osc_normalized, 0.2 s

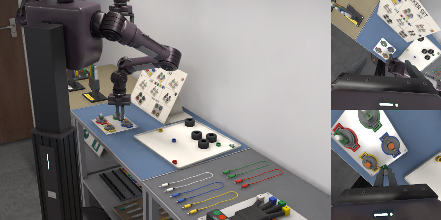R 273 -120 84, -1 0 -100, 37 -93 -1, 12. L 440 -49 501, 0 0 -100, 0 -100 0, 110. Base. Camera -1491 -1171 971, 84 38 -38, 41 -91 0

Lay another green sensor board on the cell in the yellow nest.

[-0.046, 0.228, -0.016, -0.012, -0.005, 0.184, 0.99, 0.001, 0.002, 0.000, 0.000, 0.000, 0.000, -1.00, 0.000, 0.000, 0.000]
